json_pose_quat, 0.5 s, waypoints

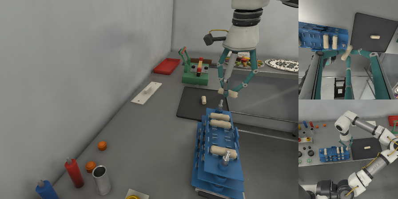R 430 -243 177, -5 -15 -99, -28 -95 16, 20, tips 0 -19 199, 12 9 199, -12 9 198. Base. Camera 488 263 414, 35 -78 -52, -92 -40 -2
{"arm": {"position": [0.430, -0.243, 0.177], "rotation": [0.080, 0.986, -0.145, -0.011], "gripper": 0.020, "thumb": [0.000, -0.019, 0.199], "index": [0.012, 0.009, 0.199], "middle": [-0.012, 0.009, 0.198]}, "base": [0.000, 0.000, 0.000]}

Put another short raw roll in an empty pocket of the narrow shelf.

{"arm": {"position": [0.434, -0.130, 0.164], "rotation": [0.079, 0.996, 0.034, 0.001], "gripper": 0.005, "thumb": [0.000, -0.014, 0.198], "index": [0.009, 0.005, 0.198], "middle": [-0.010, 0.007, 0.198]}}
